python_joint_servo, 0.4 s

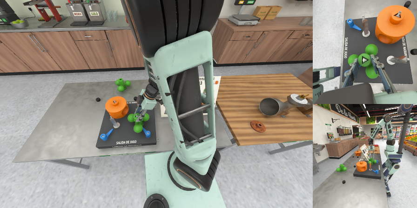R joints -45 21 -37 134 60 47 -139, 340 194 112, -7 45 -89, 99 16 1, 42. Torso joints 373. Base. Camera -6 125 671, 60 -8 -80, -13 -99 0
arm.servo_j([-0.789, 0.361, -0.641, 2.344, 1.047, 0.814, -2.421])
arm.gripper.move(0.042)
torso.move(0.373)
base.move(0.000, 0.000, 0.000)

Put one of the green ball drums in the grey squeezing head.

arm.servo_j([-0.789, 0.367, -0.639, 2.342, 1.046, 0.810, -2.417])
arm.gripper.move(0.066)
